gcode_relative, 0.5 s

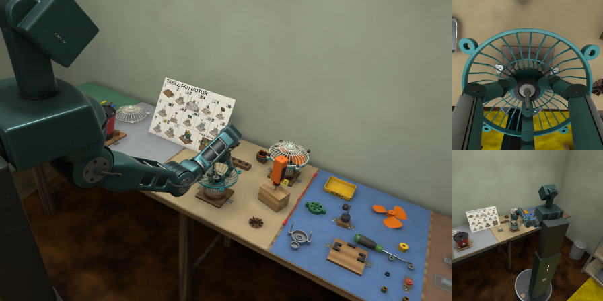R 629 92 903, 0 -1 -100, -27 -96 1, 40, tips 0 -29 153, 24 14 153, -25 15 153. Base. Camera -162 -610 1747, 63 53 -56, 68 -73 7

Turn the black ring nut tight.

G91 G1 X0.9 Y0.0 Z0.0 A0.4 B0.0 C-41.2 S13.2
M100 (thumb) 0.0 15.7 -6.5
M100 (index) -17.8 -10.6 -8.8
M100 (middle) 18.7 -11.6 -8.8
